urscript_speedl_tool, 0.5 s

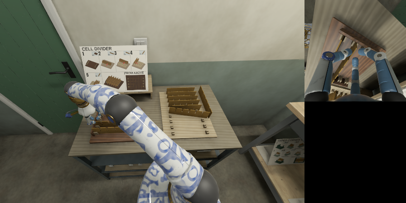R -351 629 408, 1 100 1, -7 -1 100, 19, tips 0 -18 146, 15 9 147, -15 9 146. Base. Head -3 49. Camera 741, 0 75 66, 100 0 0

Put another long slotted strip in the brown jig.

speedl(in_tool([-0.196, 0.014, -0.071, 0.00, 0.00, 0.33]), a=5)
rq_move(220)
set_thumb([0.000, 0.000, 0.002])
set_index([0.000, 0.000, 0.000])
set_middle([0.000, 0.000, 0.000])
set_base([0.000, 0.000, 0.000])
set_head([0.00, 0.00])
